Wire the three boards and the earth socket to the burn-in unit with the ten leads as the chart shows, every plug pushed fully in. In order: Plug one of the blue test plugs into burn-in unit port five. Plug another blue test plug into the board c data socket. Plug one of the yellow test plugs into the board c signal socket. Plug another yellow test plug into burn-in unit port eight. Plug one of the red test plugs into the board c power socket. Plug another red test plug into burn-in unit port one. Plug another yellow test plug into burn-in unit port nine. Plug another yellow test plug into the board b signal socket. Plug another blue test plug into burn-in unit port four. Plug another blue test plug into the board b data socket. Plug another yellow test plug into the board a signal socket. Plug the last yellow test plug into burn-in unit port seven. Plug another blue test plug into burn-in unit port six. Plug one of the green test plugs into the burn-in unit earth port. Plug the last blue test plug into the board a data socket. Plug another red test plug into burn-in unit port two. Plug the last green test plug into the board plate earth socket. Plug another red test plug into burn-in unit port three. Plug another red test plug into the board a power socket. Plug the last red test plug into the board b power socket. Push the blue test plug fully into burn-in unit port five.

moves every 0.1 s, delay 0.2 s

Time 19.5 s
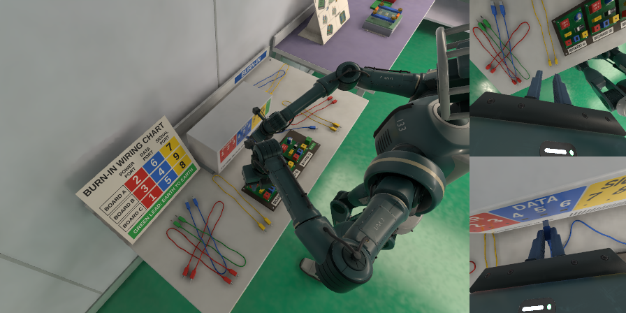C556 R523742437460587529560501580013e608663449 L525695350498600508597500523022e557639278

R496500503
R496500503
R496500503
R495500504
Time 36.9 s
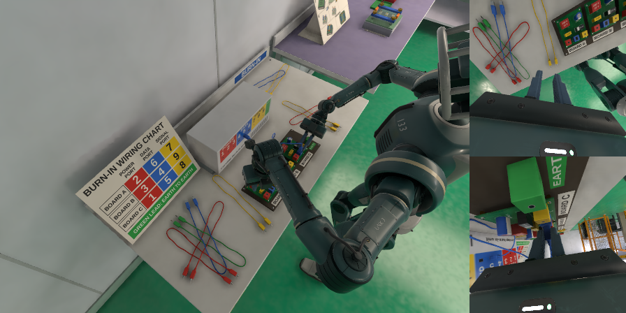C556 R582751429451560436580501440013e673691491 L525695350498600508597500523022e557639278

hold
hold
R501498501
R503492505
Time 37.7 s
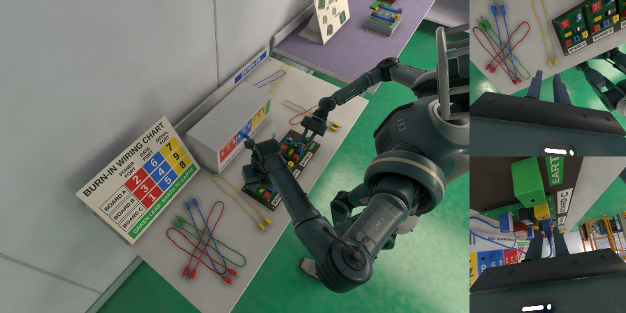C556 R583748431452561437580500439022e674687492 L525695350498600508597500523022e557639278

R518449516513512488500
R518453514515516483500
R519460514517520480500
R521471515517523478500
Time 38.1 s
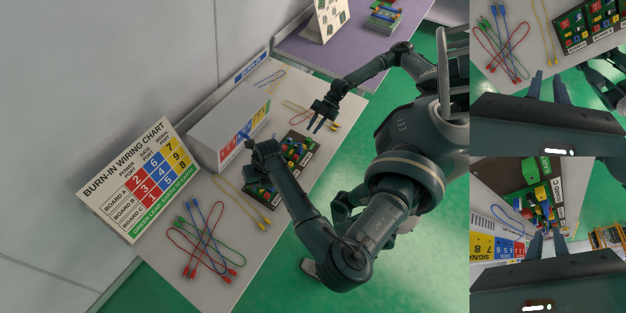C556 R589731438453572448574500433022e681671497 L525695350498600508597500523022e557639278

R522480516516525476500
R524489517513526474500e470474497
R525494517511526472500
R526498518508526472500
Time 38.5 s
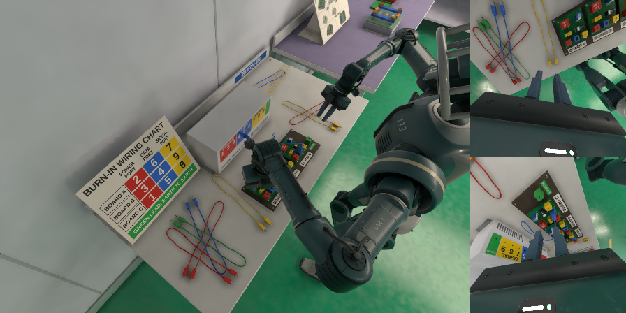C556 R599715445470594484547500412022e675658498 L525695350498600508597500523022e557639278

R526500518505527471500
R527502519502527471500
R527504518500526472500
R527509518497527473500
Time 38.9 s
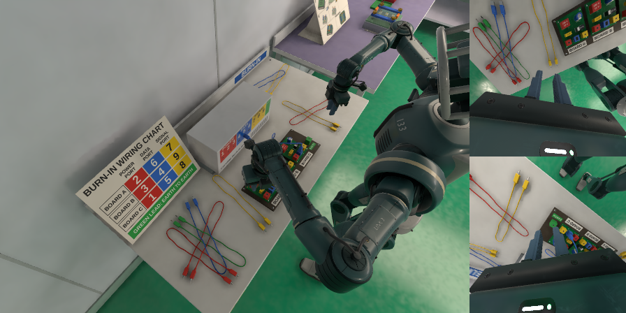C556 R610713452507600500510500401022e666651497 L525695350498600508597500523022e557639278

R526516518495527475500
R524529517494526479500
R521541515494524484500
R517551512495520489500
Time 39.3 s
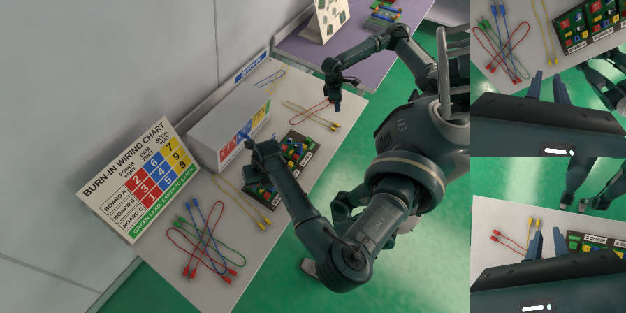C556 R621716460542590487471499404022e665654497 L525695350498600508597500523022e557639278

R512555509496515494500e503523499
R507552506498510498500
R503543503500505500500
R502530501501502500500
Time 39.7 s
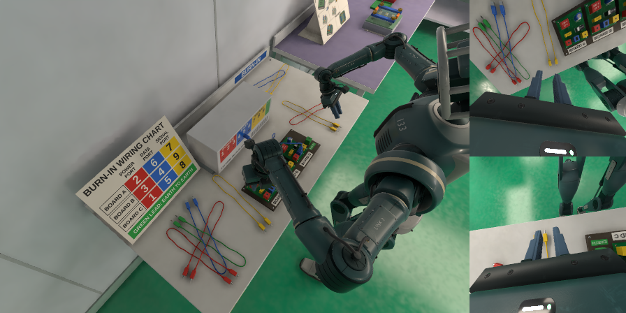C556 R628736465551579466444500417022e668665497 L525695350498600508597500523022e557639278

R500518501
R500508500
R500503500500500501500
hold
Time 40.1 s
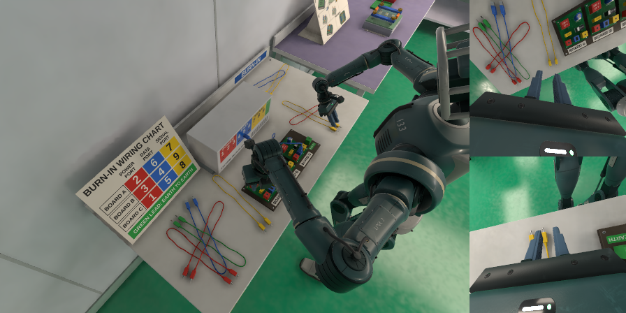C556 R630750466550579463440501420022e667671496 L525695350498600508597500523022e557639278

hold
hold
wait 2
R503504504
R506510508
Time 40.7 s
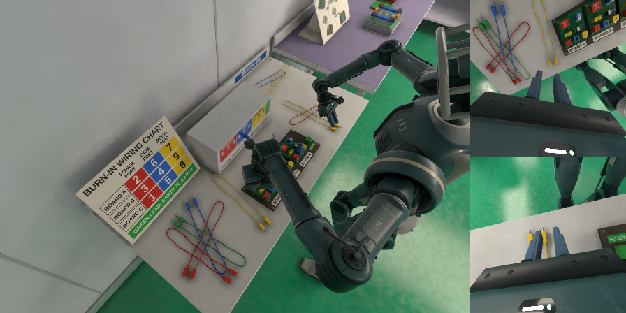C556 R630751466549579463440500420022e667671496 L525695350498600508597500523022e557639278

R506517508
R505520506
R503520503
R501516501
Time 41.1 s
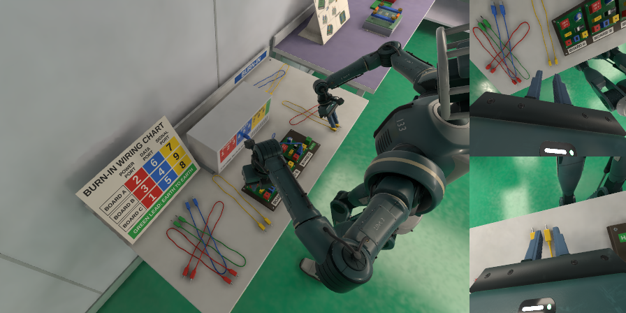C556 R631755469549579463440500420022e668672496 L525695350498600508597500523022e557639278

R500511501
R499507500
R499503500
hold
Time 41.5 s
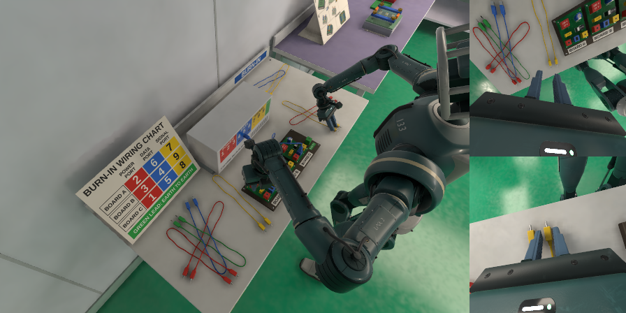C556 R632762469549579463440500420022e667676495 L525695350498600508597500523022e557639278

R500500500500500500478
hold
hold
hold
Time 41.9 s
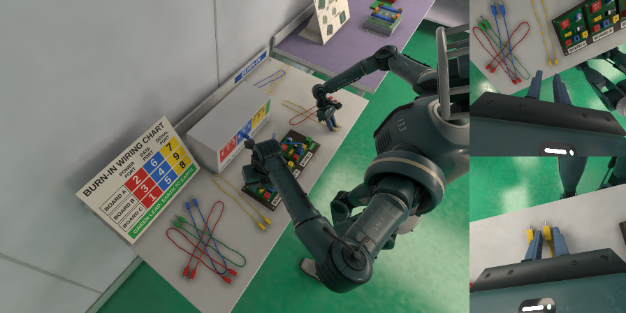C556 R632762469549579463440500420018e666676495 L525695350498600508597500523022e557639278

hold
hold
R500491500
R500479500
R499461499
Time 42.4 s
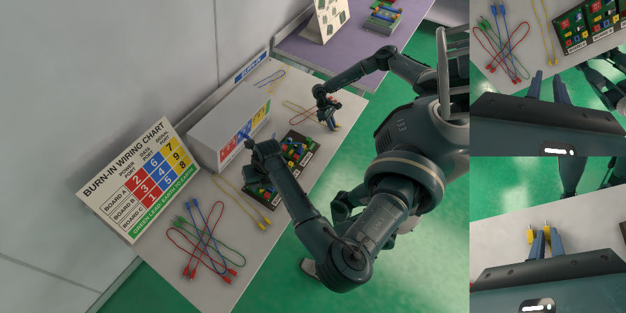C556 R632762469549579463440500420013e666676495 L525695350498600508597500523022e557639278

R498448497500501500500
R495439494500502501500
R492437491501502501500e508472504
R488439487503503503500e506470503
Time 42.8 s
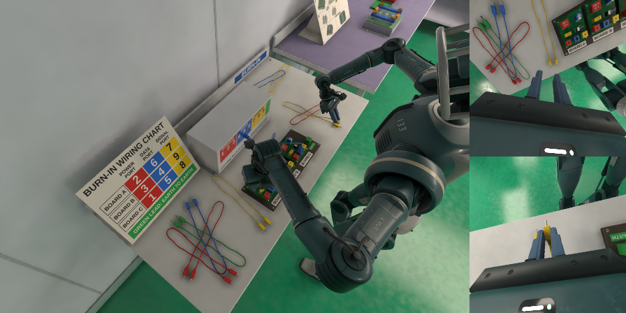C556 R631745469548580463439500421013e671669497 L525695350498600508597500523022e557639278

R484443482506504506500
R477454474510505512500
R469466469515506518500
R463481467519507522500
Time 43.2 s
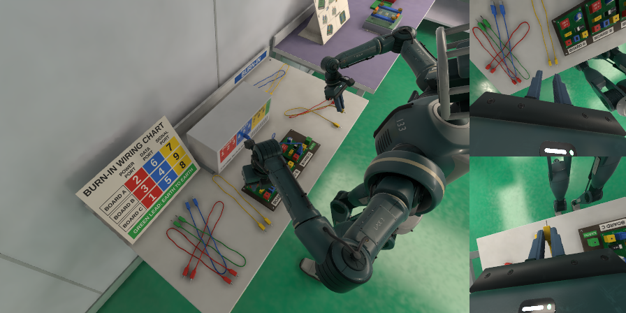C556 R625720462540586467435501424013e674657498 L525695350498600508597500523022e557639278

R460492469523507524500
R460500472525507525500
R460503475526507525500
R463508477526506524500
